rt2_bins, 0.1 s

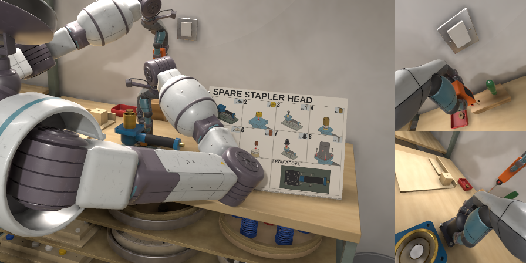R 780 82 77, -1 0 -100, 70 72 -1, 42, tips 21 26 153, 33 89 155, 8 88 154. L 1030 201 263, 0 0 -100, -94 -34 0, 36, tips 22 -30 153, 34 -85 155, 9 -87 154. Base. Camera -325 -713 594, 82 44 -37, 49 -87 6

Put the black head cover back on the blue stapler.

0 126 128 140 128 128 128 195 128 128 128 128 128 128 128 128 128 109 129 130 127 127 121 210 128 128 128 128 128 128 128 128 128 128 128 128
